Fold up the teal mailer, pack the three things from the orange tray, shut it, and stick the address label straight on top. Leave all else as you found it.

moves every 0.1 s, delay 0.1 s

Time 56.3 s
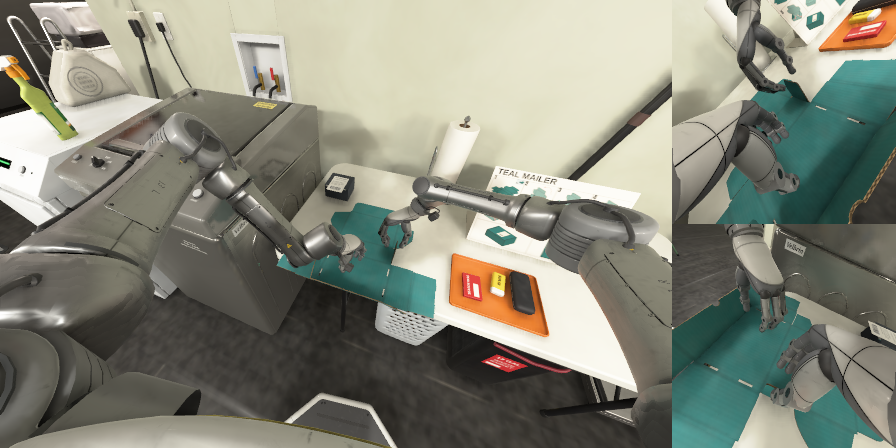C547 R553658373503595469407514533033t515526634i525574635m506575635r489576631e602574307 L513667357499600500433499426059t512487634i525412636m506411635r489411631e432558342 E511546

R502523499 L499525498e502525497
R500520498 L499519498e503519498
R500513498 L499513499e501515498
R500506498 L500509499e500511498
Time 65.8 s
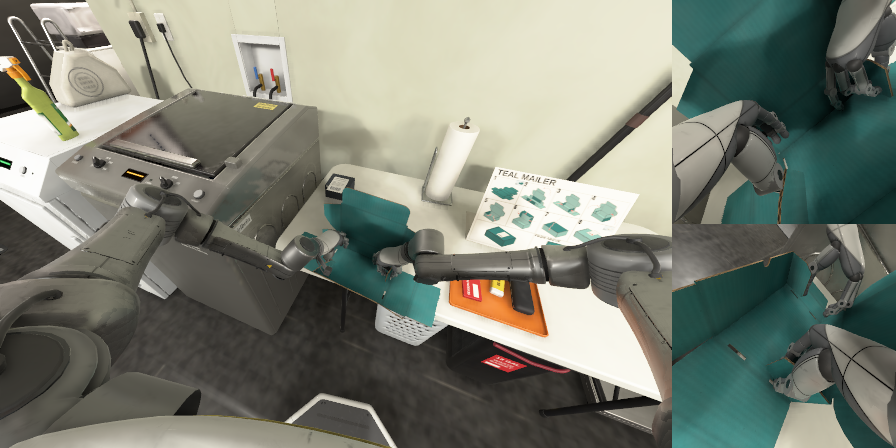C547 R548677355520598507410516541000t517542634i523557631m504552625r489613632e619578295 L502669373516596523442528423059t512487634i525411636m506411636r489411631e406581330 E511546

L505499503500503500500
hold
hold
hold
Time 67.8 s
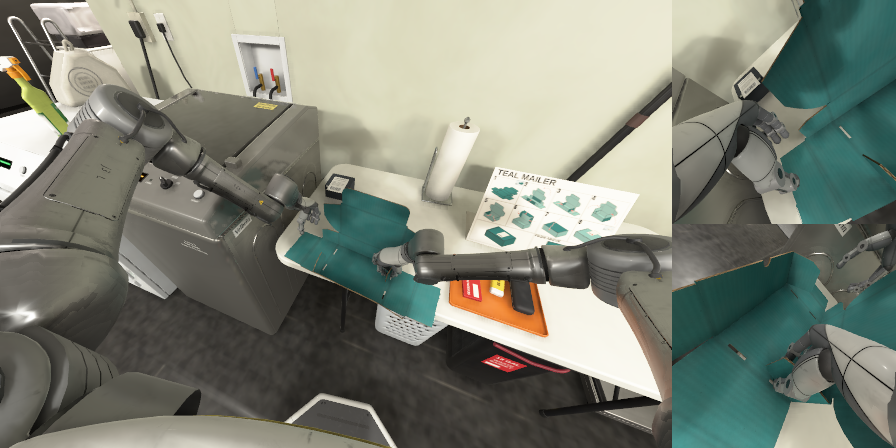C547 R548677355520598507410516541000t517542634i523557631m504552625r489613632e619579295 L476656396494599487452486413059t512486634i525411636m506411636r489411631e416543339 E511546

L509527514e516534506
L504531505e509537503
L500534499
L499533497
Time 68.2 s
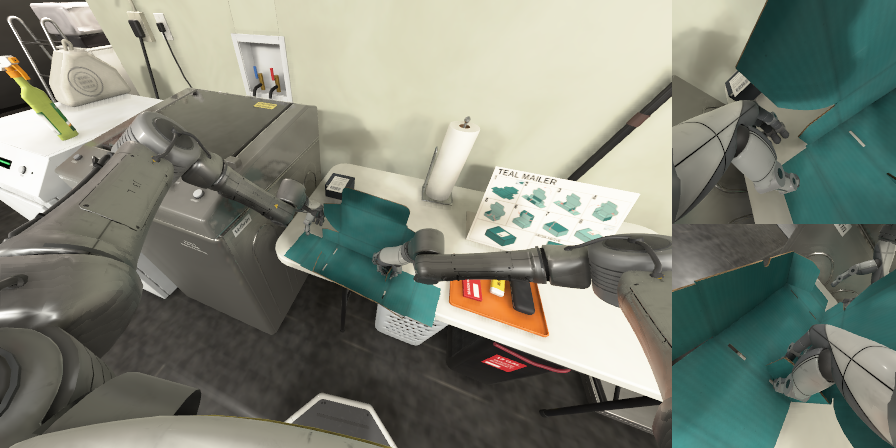C547 R548677355520598507410516541000t517542634i523557631m504552625r489613632e619579295 L478668400493599488452486413059t512486634i525411636m506411636r489411631e420555340 E511546

L499528495501499500500
L497519494501498500500
L496510491501497500500
L494504488500497500500
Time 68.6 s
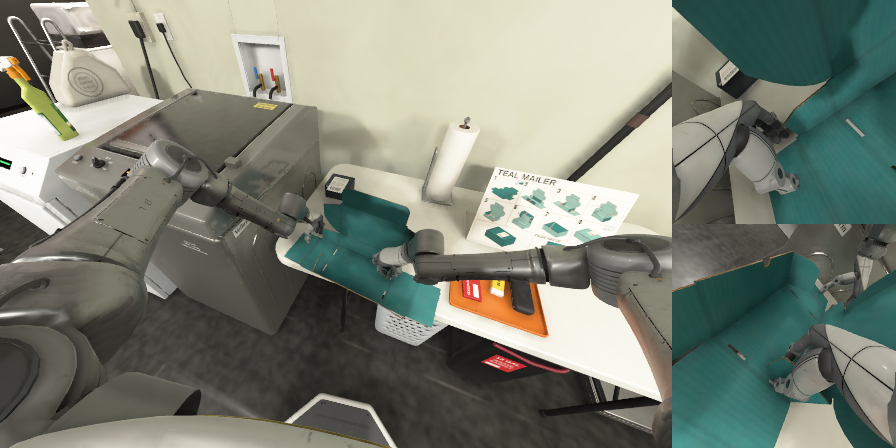C547 R548677355520598507410516541000t517542634i523557631m504552625r489613632e619579295 L477677398493599488454486412059t512486634i525411636m506411636r489411631e418565339 E511546

L493501486500497500500
L493501486500497500500i499501500
L493501486500496500500
L493501486499496500500
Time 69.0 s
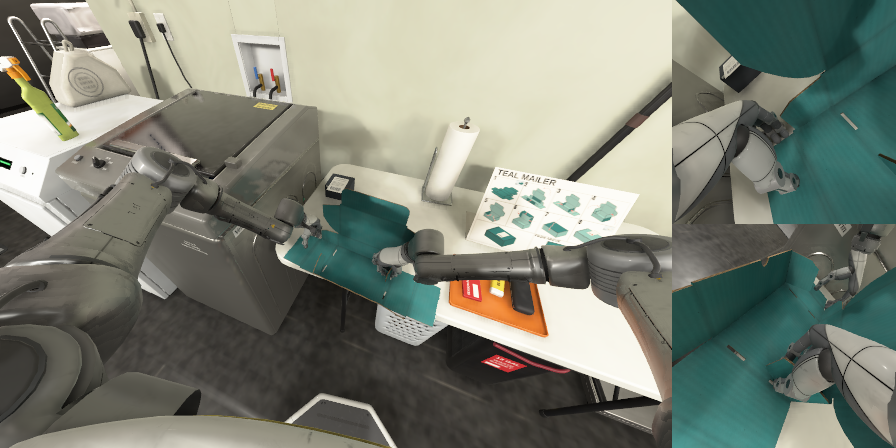C547 R548677355520598507410516541000t517542634i523557631m503552625r489613632e619579295 L474677393494599489459487410059t512486634i525411636m506411635r489411631e411566336 E511546

L494501487499497500500m500501500
L495500489499497501500i500502500e497499499
L496500490e499498500
L496500492500498500500i500502499e499499500
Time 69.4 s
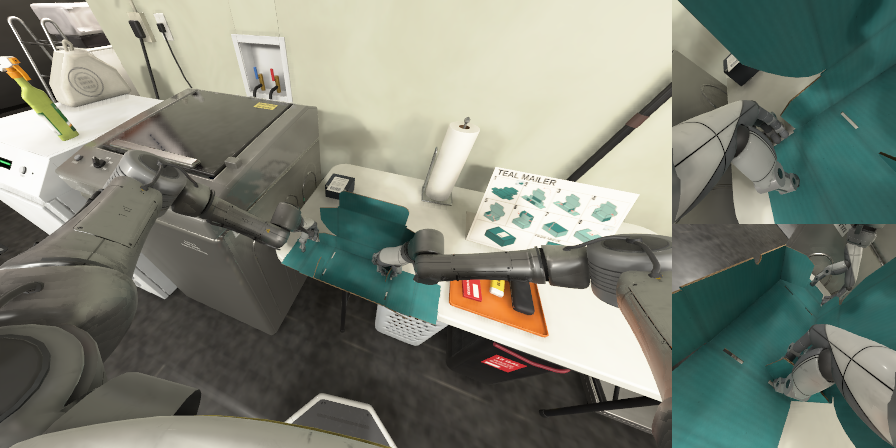C547 R548677355520598507410516541000t517542634i523557631m503552625r489613632e619578295 L472677389494599488462487408059t512486634i525411636m506411635r489411631e408566335 E511546

L497501495500499500500e499501499
hold
hold
hold
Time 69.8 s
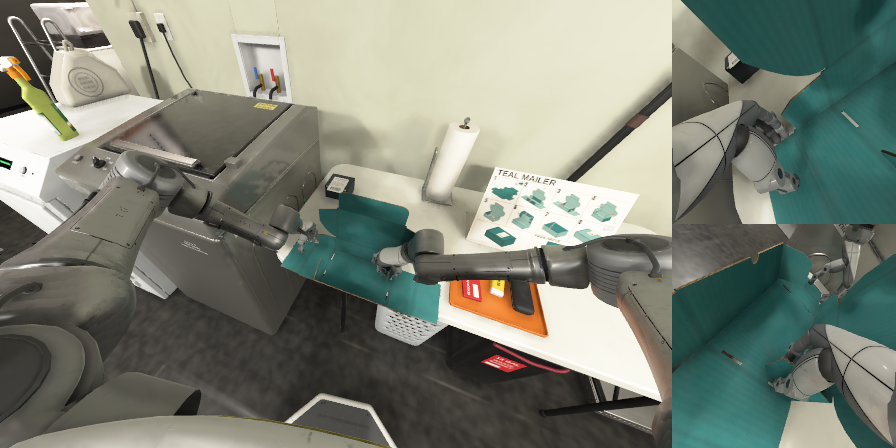C547 R548677355520598507410516541000t517542634i523557631m503552625r489613632e619579295 L472677388494599488463487408058t512486634i525413635m506412635r489411631e407566335 E511546

Le500506499
L501500499i500500501e492517493
Le487527488
Li501499501e486532485
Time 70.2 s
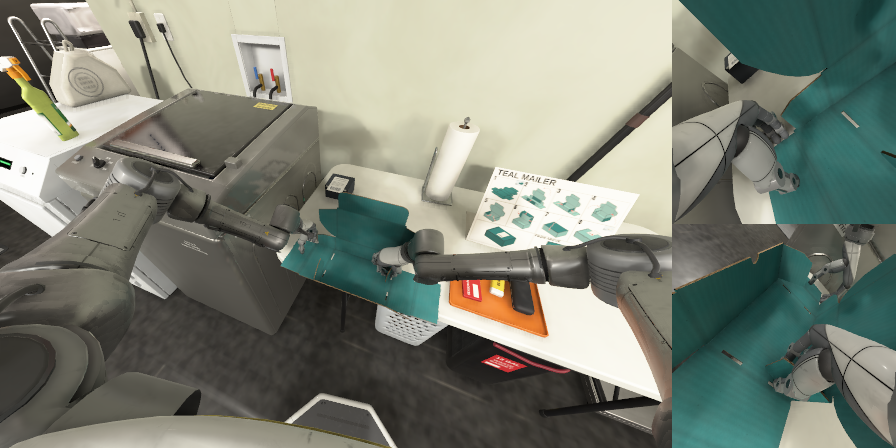C547 R548677355520598507410516541000t517542634i523557631m503552625r489613632e619578295 L472677388494599488463487408058t512486634i524413635m506412635r489411631e404572332 E511546

L500500498e488535484
Le490537482
Li500499500e493538481
Le497540480
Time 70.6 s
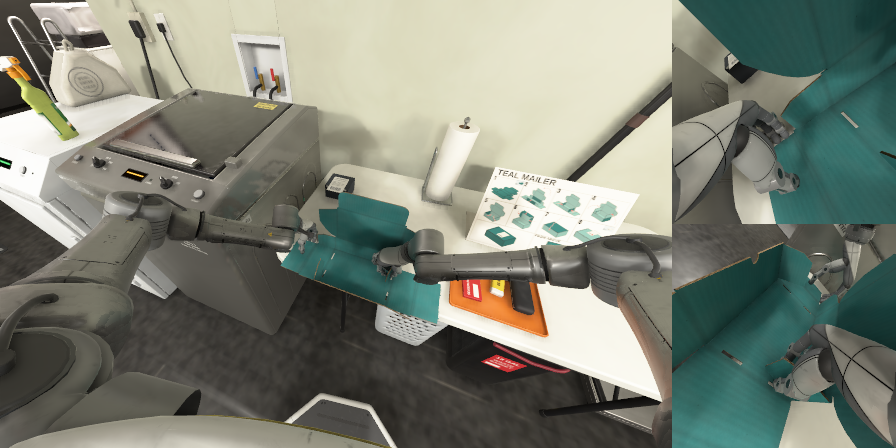C547 R548677355520598507410516541000t517542634i523557631m503552625r489613632e619579295 L472677388494599488463486408058t512486634i525412636m506412635r489411631e398586324 E511546

Le500541479
Le504542478
Le508542478
L501500499e512542477
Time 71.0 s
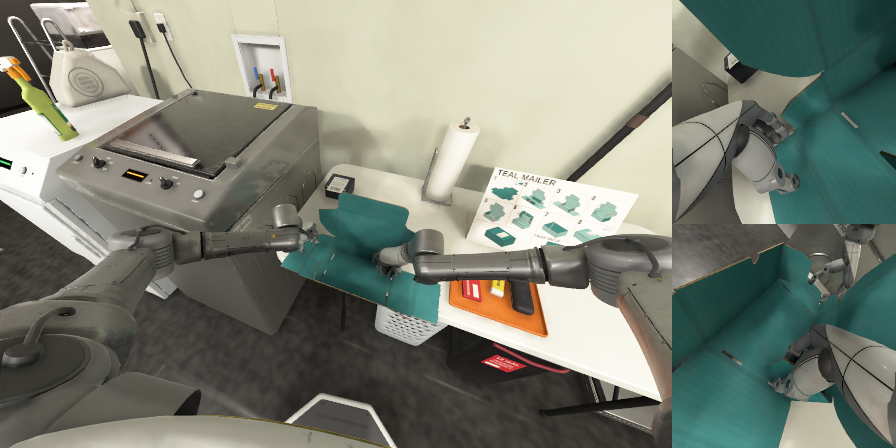C547 R548677355520598507410516541000t517542634i523557631m503552625r489613632e619579295 L472677388495599488463486408058t512486634i525412636m506412635r489411631e398602315 E511546

Li500500499e517542477
Le522542476
Le526540476
Le531538477
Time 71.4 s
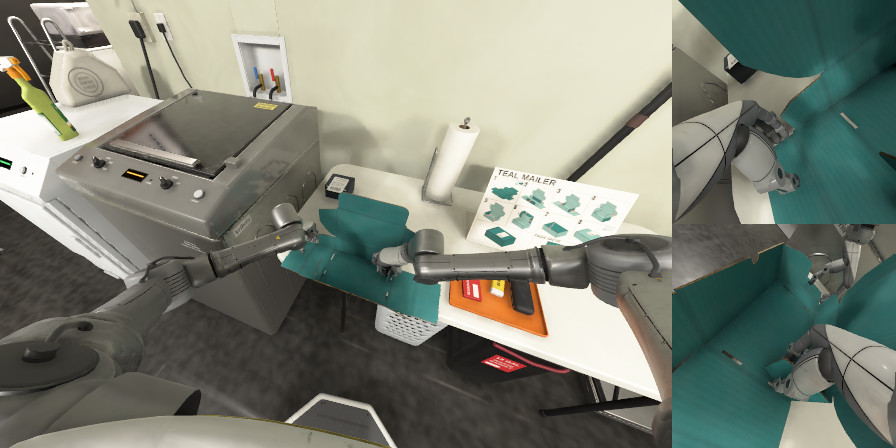C547 R548677355520598507410516541000t517542634i523557631m503552625r489613632e619579295 L472677388495599487463486408058t512486634i525412635m506412635r489411631e406619305 E511546

Li500500501e536535478
L500498500t500503500i500498501m500497500r500497500e535528482
L500491500t499506500i500494501m500494500r500494500e522514493
R500502500499500498500 L500482499t499509500i500491500m500491500r500491500e507502501
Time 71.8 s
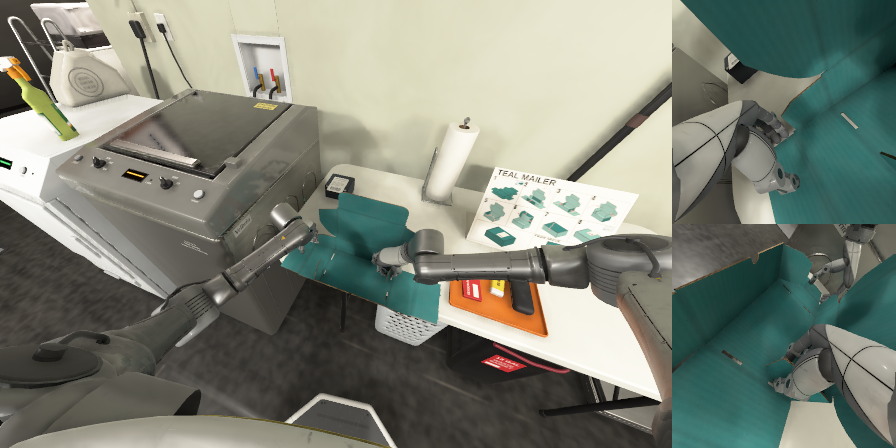C547 R548677355520598507410516541000t517542634i523557631m503552625r489613632e619578295 L472676388495599487463486408064t512489634i525409636m506409635r489408631e417630298 E511546

R500501500498500497500 L497471493t498510500i500490500m500490500r500490500
R500501500498500497500 L494465484t498511500i500490500m500489500r500489500
R500501500499500497500 L490463473500501500500t498511500i500490500m500489500r500489500
R501501500499501498500 L492463465502502499500t498510499i500490499m500490500r500491500
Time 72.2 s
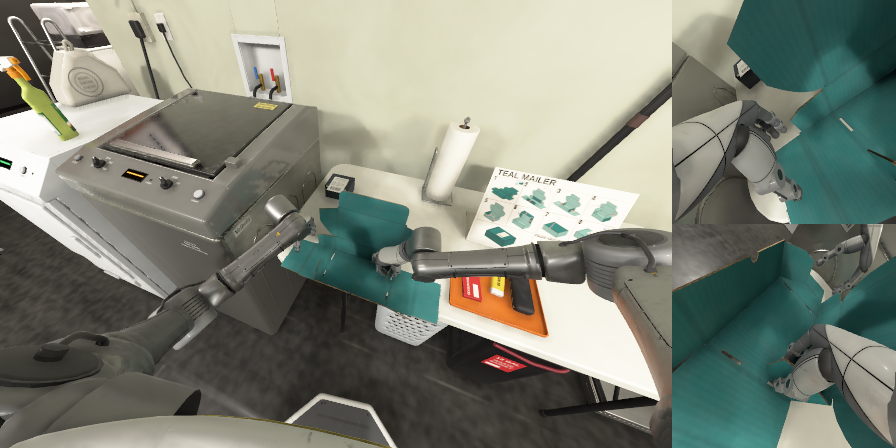C547 R548677355524597505411520540000t517542634i523557631m503552625r489613632e617577297 L469663382494599488463487408092t510503635i525395636m506395636r489394632e412629295 E511546

L501470460505504496500t499507498m500492499r500492500
L513478459509505493500i500496499m500496500
R501502499 L523488463512506491500m500498500
L529494466513507490500t500501500
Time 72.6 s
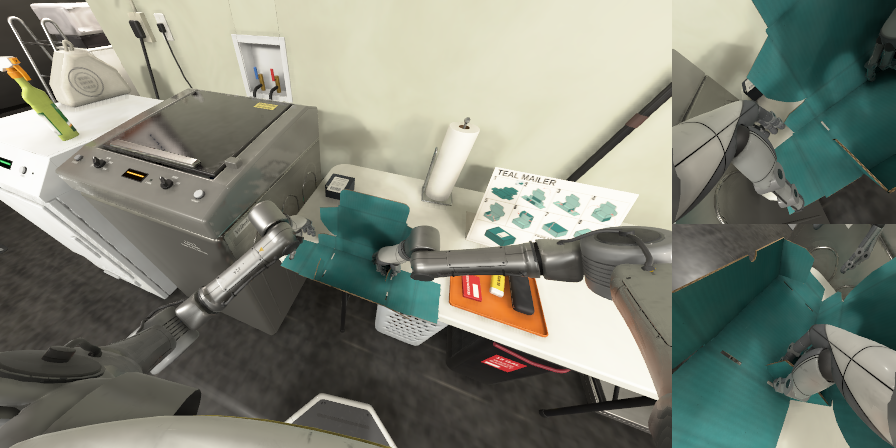C547 R548677355525597504411521541000t517542634i523557631m503552625r489613632e617577298 L474653367502600502457502410104t509510633i525388635m507387635r489387632e406634283 E511546

L532497468514507490500
L532497468514507490500
L532497468514507489500
L531499469514507489500
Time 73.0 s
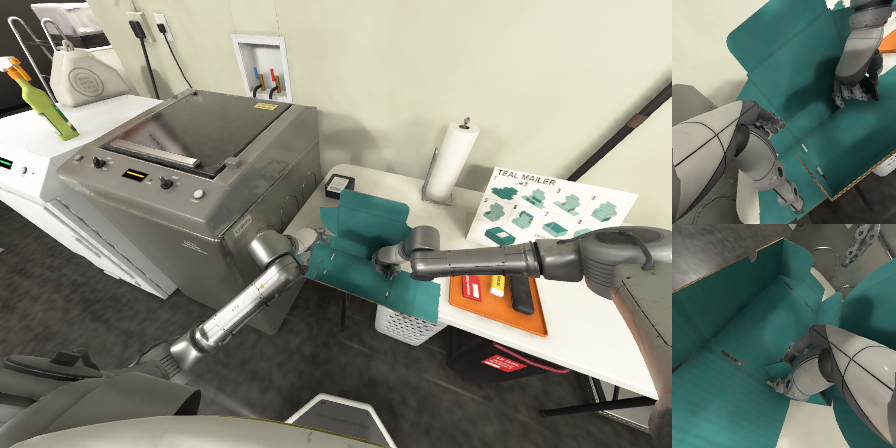C547 R548677355525597504411521541000t517542634i523557631m503552625r489613632e617577298 L487652355517596520450527417104t509510633i525388635m507387635r489386632e408641266 E511546

L528504473513506491500
L522511479511505492500
L514522488
L507528497
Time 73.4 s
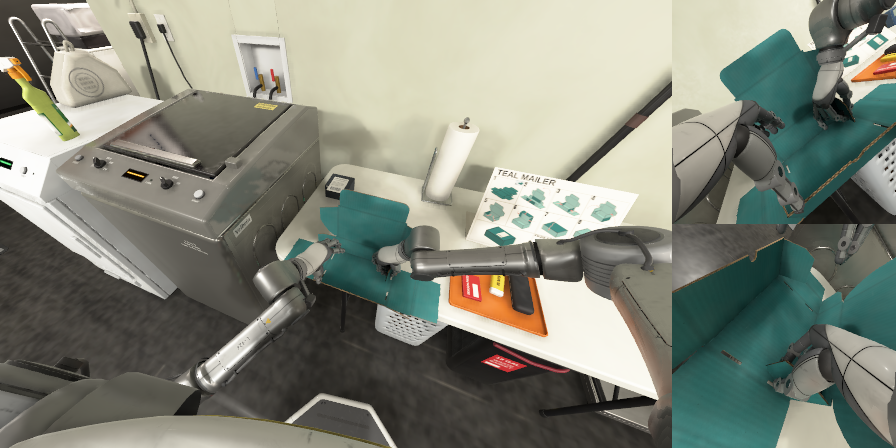C547 R548677356525597504411521541000t517542634i523557631m503552625r489613632e617577298 L496656348528590533448543426104t509510633i525388635m507387635r489386632e412645251 E511546

L506520506501500499500
L505509512
L506499515
L505492513
